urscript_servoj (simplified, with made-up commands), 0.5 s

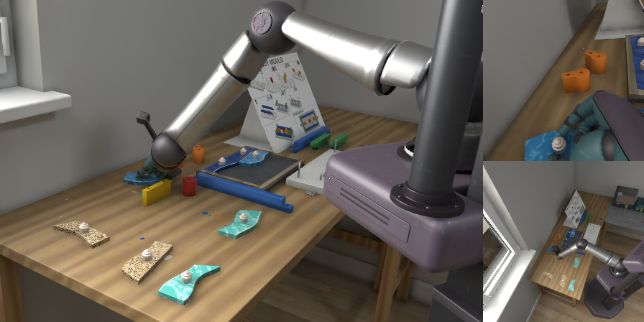R joints -25 80 15 65 65 -45 14, 718 305 26, 60 42 -68, 57 -82 0, 15, tips 15 26 124, 15 68 126, 6 43 74, -10 40 66, -21 39 60. Torso joints 760. Camera -468 627 522, 84 -42 -35, -43 -90 6
servoj([-0.4386, 1.3998, 0.2553, 1.1276, 1.1307, -0.7865, 0.2362])
rq_move(216)
set_thumb([0.015, 0.026, 0.124])
set_index([0.015, 0.068, 0.126])
set_middle([0.006, 0.043, 0.074])
set_ring([-0.010, 0.040, 0.066])
set_little([-0.021, 0.039, 0.060])
set_torso([0.760])

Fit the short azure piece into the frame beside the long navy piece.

servoj([-0.4387, 1.4029, 0.2546, 1.1255, 1.1290, -0.7861, 0.2385])
rq_move(243)
set_thumb([0.015, 0.033, 0.124])
set_index([0.016, 0.058, 0.126])
set_middle([0.006, 0.044, 0.074])
set_ring([-0.010, 0.039, 0.065])
